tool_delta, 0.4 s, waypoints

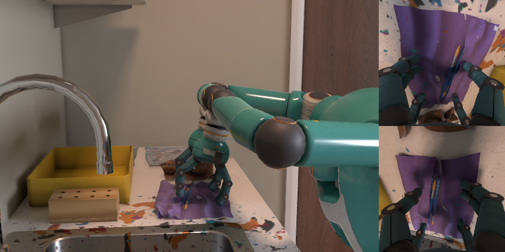R 16 385 1224, -22 97 -4, 97 23 12, 76, tips 0 -49 146, 12 44 146, -12 45 146. L 25 383 1113, -24 97 -2, -97 -24 -10, 85, tips 0 52 146, 12 -50 146, -12 -50 146. Base. Camera 412, 0 18 98, 100 1 0

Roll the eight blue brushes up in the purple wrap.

R500506503499500500493t500502499i500498500m500497500 L500495502501500500490t500497500i500506500m500505500 B500500500
